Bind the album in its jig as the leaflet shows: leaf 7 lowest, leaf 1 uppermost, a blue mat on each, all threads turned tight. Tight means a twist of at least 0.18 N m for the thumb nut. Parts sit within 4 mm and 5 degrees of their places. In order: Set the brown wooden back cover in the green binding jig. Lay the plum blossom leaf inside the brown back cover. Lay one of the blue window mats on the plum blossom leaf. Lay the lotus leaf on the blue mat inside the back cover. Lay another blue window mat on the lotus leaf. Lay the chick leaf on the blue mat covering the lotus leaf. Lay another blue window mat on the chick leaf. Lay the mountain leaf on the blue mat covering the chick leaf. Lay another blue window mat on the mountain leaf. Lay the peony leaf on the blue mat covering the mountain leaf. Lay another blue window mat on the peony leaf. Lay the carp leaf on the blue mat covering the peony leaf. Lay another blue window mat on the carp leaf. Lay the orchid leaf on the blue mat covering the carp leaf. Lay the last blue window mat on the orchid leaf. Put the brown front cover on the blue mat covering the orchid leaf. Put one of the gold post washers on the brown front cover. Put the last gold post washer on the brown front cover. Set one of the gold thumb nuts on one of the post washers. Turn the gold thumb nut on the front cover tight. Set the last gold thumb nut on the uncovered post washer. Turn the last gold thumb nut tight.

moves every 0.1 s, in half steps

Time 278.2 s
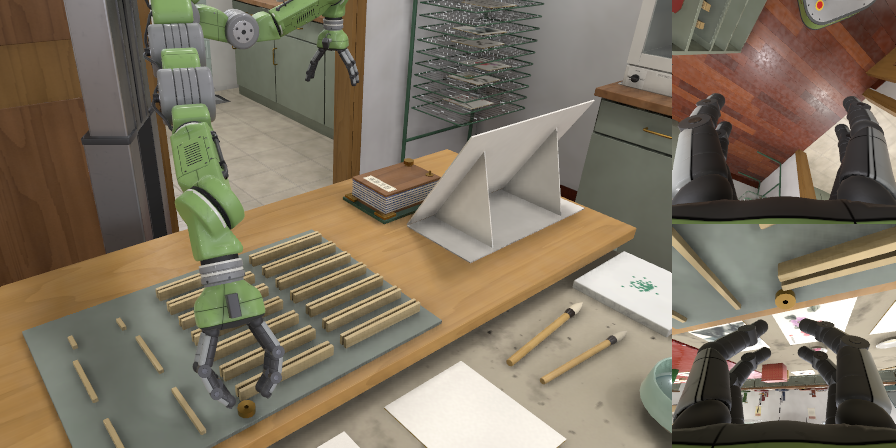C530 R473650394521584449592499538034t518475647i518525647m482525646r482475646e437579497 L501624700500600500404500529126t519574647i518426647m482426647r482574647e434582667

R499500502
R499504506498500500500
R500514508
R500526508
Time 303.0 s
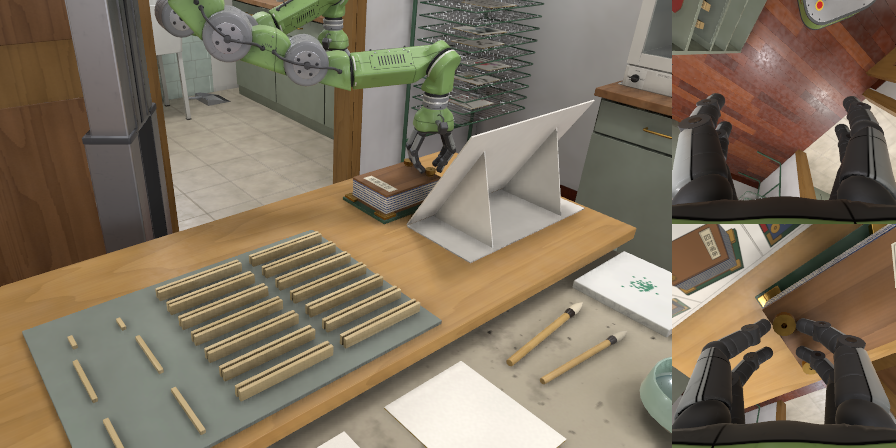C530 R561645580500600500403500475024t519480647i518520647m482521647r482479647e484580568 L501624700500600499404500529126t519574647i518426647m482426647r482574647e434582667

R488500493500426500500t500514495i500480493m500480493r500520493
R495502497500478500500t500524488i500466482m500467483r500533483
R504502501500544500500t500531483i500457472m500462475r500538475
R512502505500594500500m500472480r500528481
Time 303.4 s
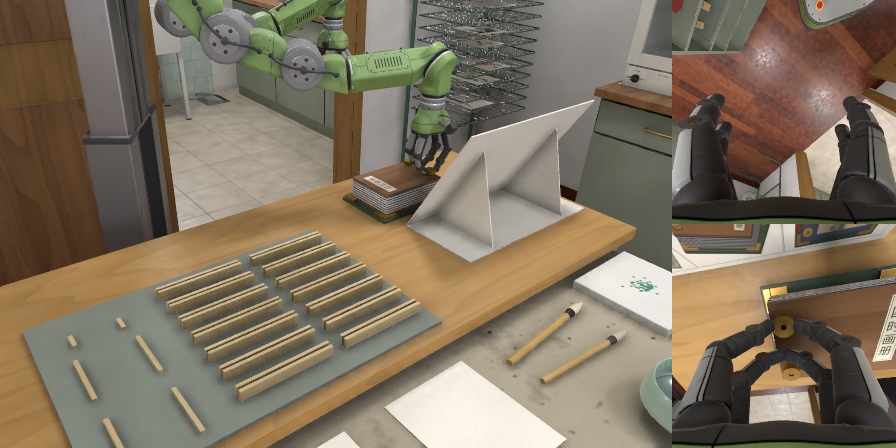C530 R560646580500600500410500456018t519484646i518517646m482505641r482495641e483581568 L500624700500600499404500529126t519574647i518426647m482426647r482574647e434582667

R515500505500618500500t500531483i500457472m500471480r500529481
R516500500500624500500
R517500494502624500500
R514500490502624500500
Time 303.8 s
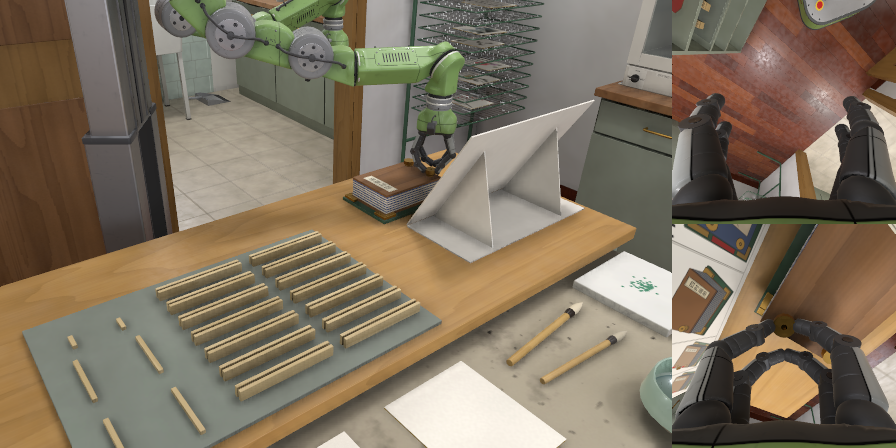C530 R564646580500600500409500541017t519484645i518517646m482505641r482495641e488574568 L501624700500600500404500529126t519574647i518426647m482426647r482574647e434582667

R511500487500622500500
R511500485500622500500
R506500482500622500500
R502500481500622500500
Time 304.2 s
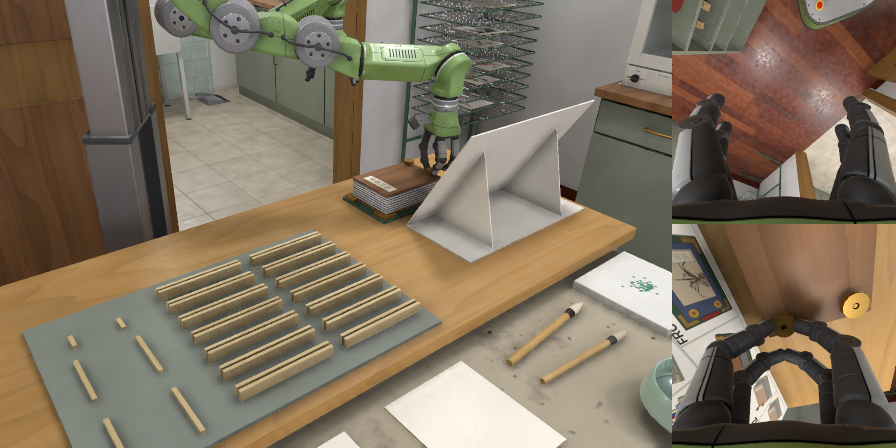C530 R566646577499600500473500596017t519484646i518517646m482505641r482495641e491569567 L500624700500600500404500529126t519574647i518426647m482426647r482574647e434582667

R497500480500624498500
R495500481500624498500
R490500482500624500500
R486500485500622500500
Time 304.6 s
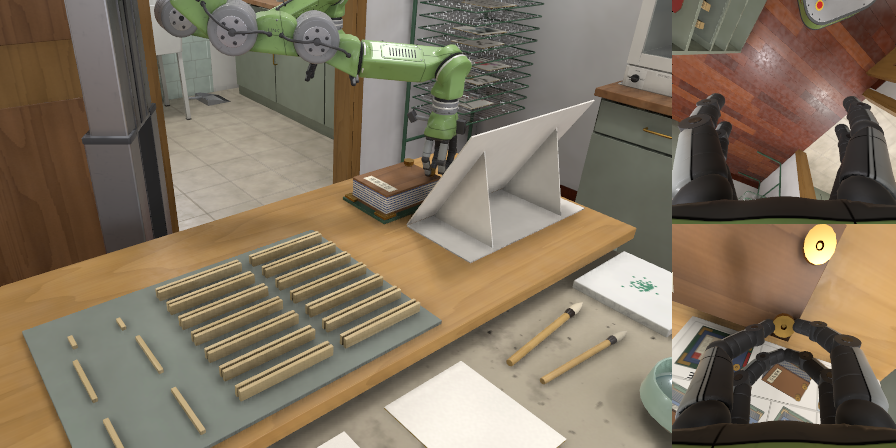C530 R566646573500600500558500582017t519484646i518517646m482505641r482495641e491566565 L500624700500600499404500529126t519574647i518426647m482426647r482574647e434582667

R485500487500622500500
R481500490500624500500
R480500494500624498500
R479500499500624498500
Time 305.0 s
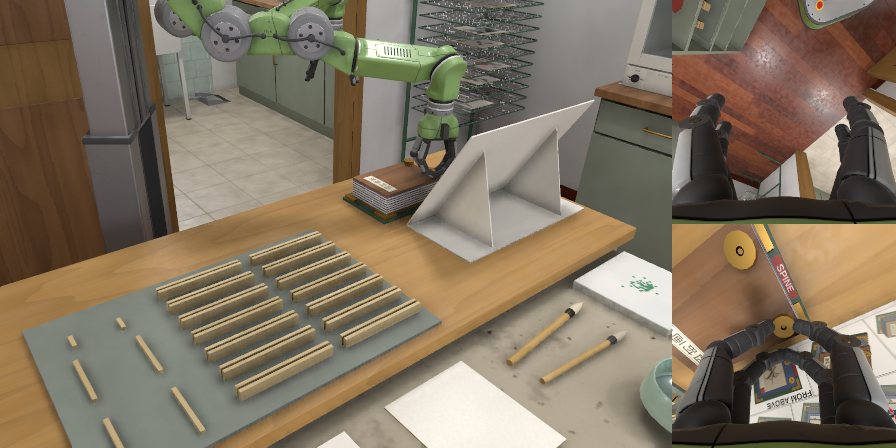C530 R562646571500600500600500508017t519484646i518517646m482505641r482495641e488564564 L500624700500600499404500529126t519574647i518426647m482426647r482574647e434582667

R480500503500624500500
R481500507500624500500
R484500510500624500500
R485500514500622500500
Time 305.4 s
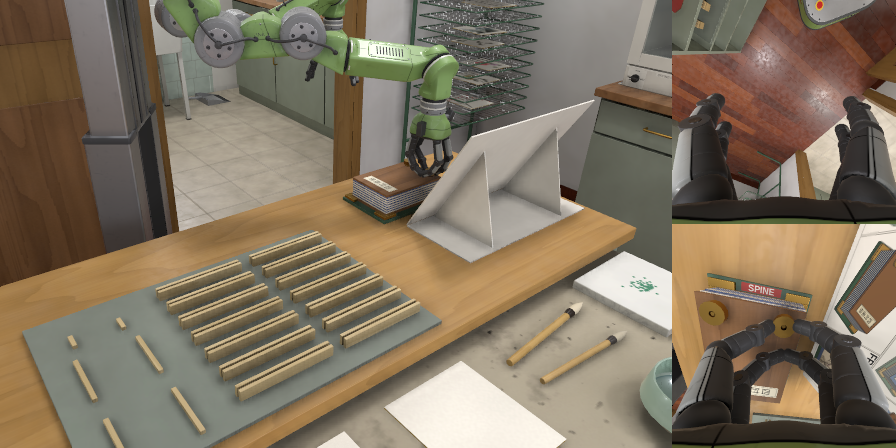C530 R559646573500600500569500427017t519484646i518517646m482505641r482495641e484565565 L500624700500600499404500529126t519574647i518426647m482426647r482574647e434582667

R489500515500622500500
R494500516500624500500
R498500517500624500500
R502500516500616500500t500524489i500465482m500477487r500522487
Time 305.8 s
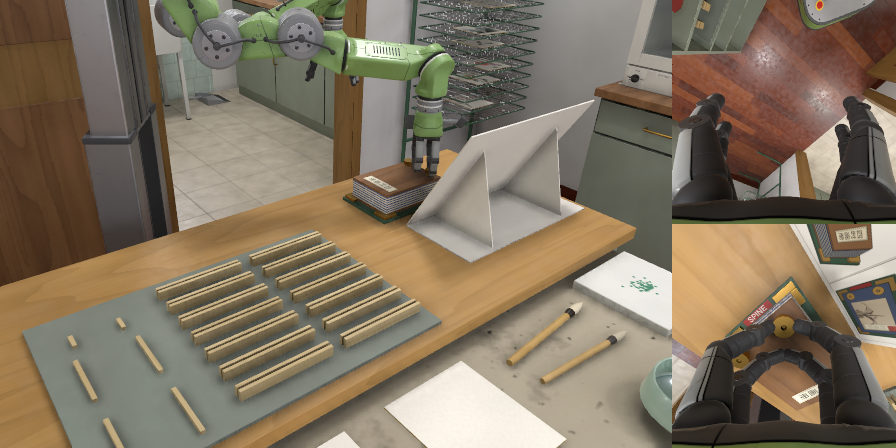C530 R558646576500600500488500401017t519484646i518517646m482505641r482495641e483565567 L500624700500600499404500529126t519574647i518426647m482426647r482574647e434582667

R502500510500574500500t500508497i500487496m500492496r500508496
R500500502502528500500t500499500i500500501m500500499r500499500
R498500499t500499500i500501500m500501500
R498500499500500500500t500498500i500501500m500501500r500499500
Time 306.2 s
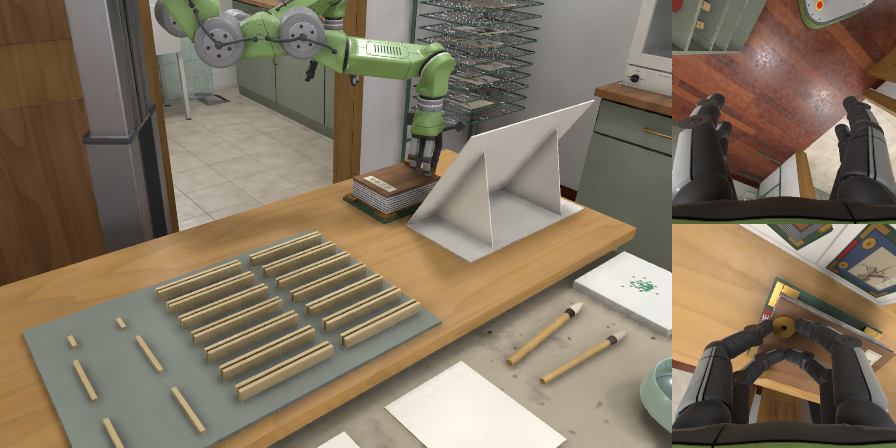C530 R558646578500600500456500410022t518482646i518519647m482507642r482493642e483565567 L500624700500600499404500529126t519574647i518426647m482426647r482574647e434582667

Ri500502499m500501500r500499500
Rt500495500i500505499m500507501r500493501
Rt500494500i500505500m500512503r500488503
Rt500496500i500503500m500512503r500487503
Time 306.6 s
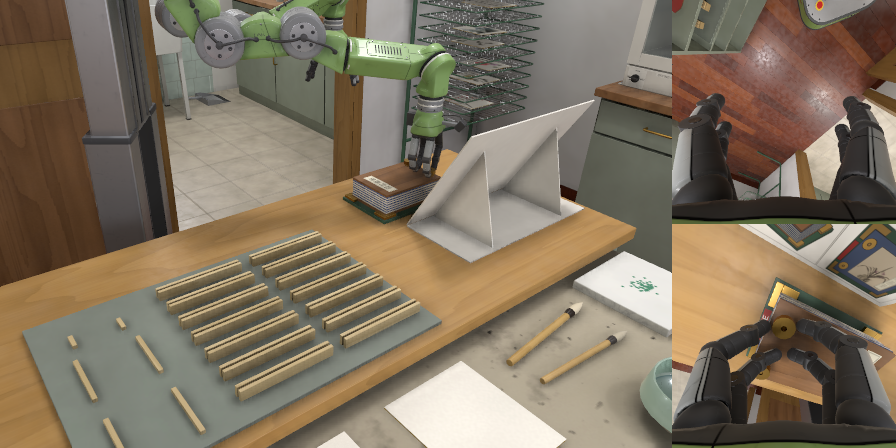C530 R558646578500600500456500410030t518477646i518523646m482513643r482487643e483565567 L501624700500600499404500529126t519574647i518426647m482426647r482574647e434582667

Rt500500501m500509503r500490503
Rm500506502
Rr500497501
hold
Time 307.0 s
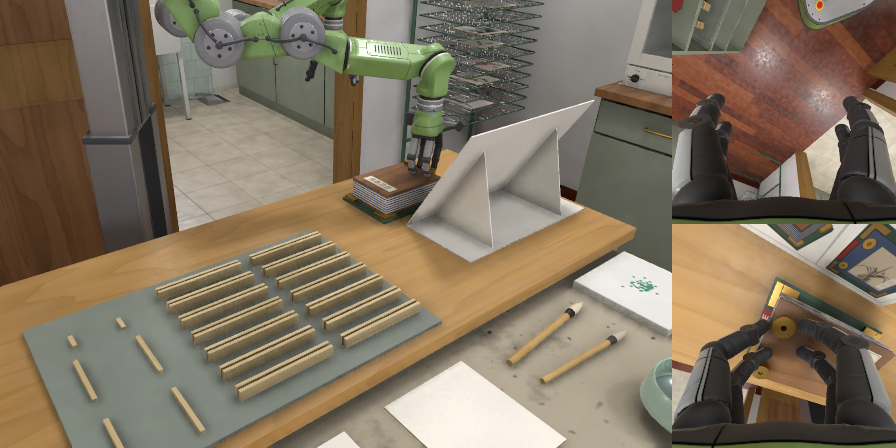C530 R558646578500600500456500410031t518477647i518524646m482523647r482477646e483565567 L501624700500600499404500529126t519574647i518426647m482426647r482574647e434582667

hold
R494496491500452500500t500499499m500501500r500499500
R492492483500402500500
R493494479500378500500
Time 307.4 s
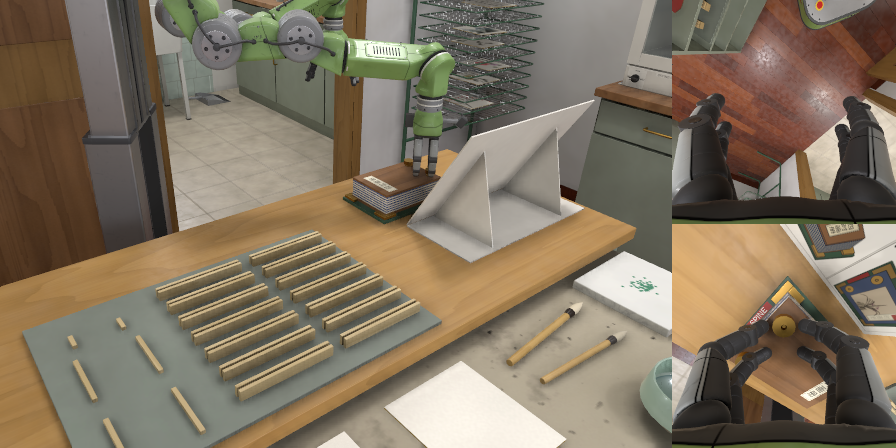C530 R558645576500600500499500400032t518476646i518524646m482524647r482476646e482566566 L501624700500600499404500529126t519574647i518426647m482426647r482574647e434582667

R499496478500378500500
R504500481500376500500
R508498484500376500500
R511500487500376500500
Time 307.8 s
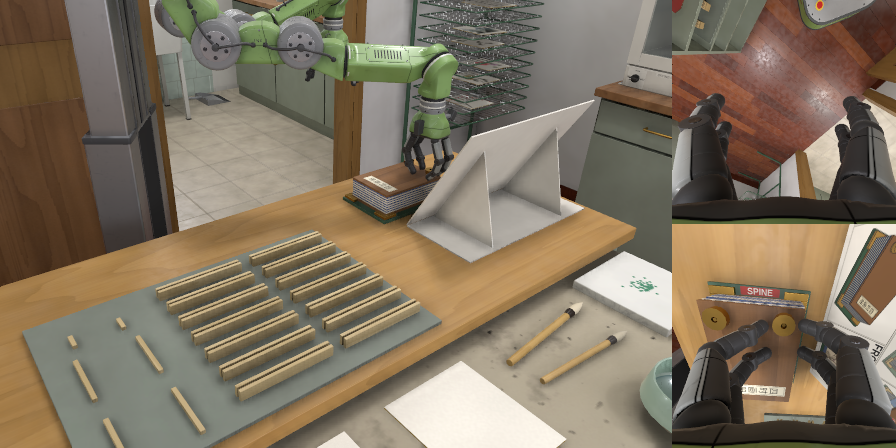C530 R559645572500600500577500436032t518476646i518524646m482524647r482476646e482569565 L501624700500600500404500529126t519574647i518426647m482426647r482574647e434582667

R516498488500378500500
R517498492500378500500
R518498496500378500500
R516498500500376500500
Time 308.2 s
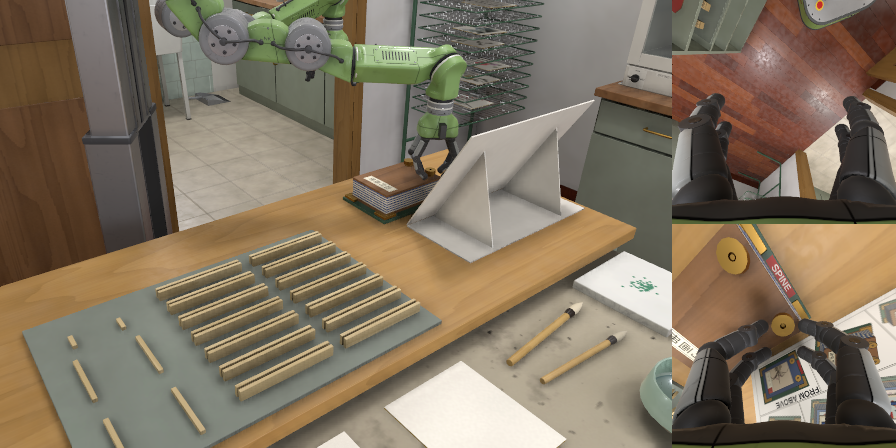C530 R563645571499600500598501519032t518476646i518524646m482524647r482476646e486570564 L501624700500600500404500529126t519574647i518426647m482426647r482574647e434582667

R515498505500376498500
R513498511501378498500
R510498514500378500500
R508496517500376500500
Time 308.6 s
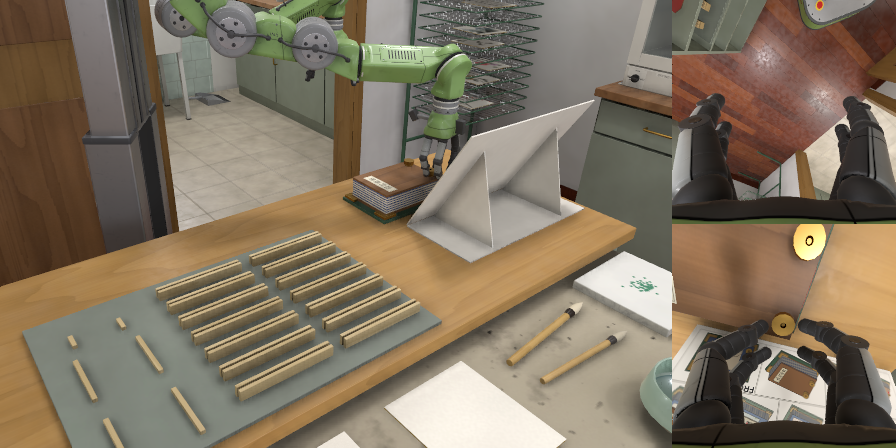C530 R566645573500600500548500588032t518476646i518524646m482524647r482476646e490569565 L501624700500600500404500529126t519574647i518426647m482426647r482574647e434582667

R504498518500376500500
R498498519500378498500
R494498518500378498500
R490498517500376500500
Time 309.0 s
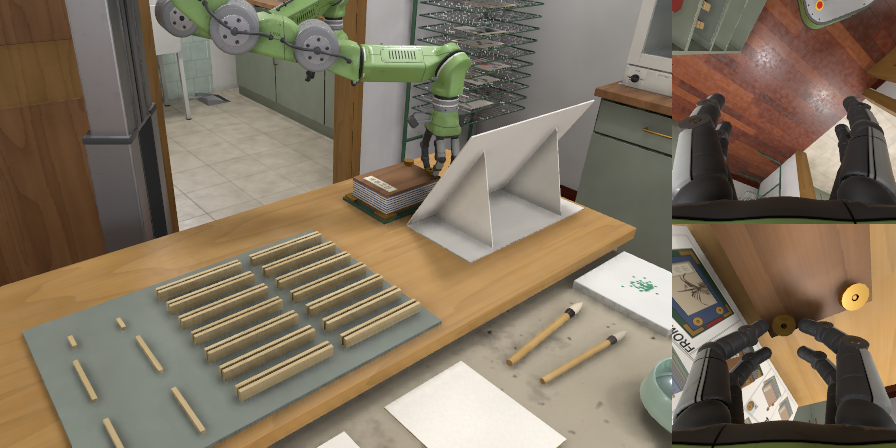C530 R567645577500600500462500593032t518476646i518524646m482524647r482476646e490571567 L501624700500600499404500529126t519574647i518426647m482426647r482574647e434582667

R487496515500378500500
R483498514500378500500
R480500511500376500500
R479498505502376500500
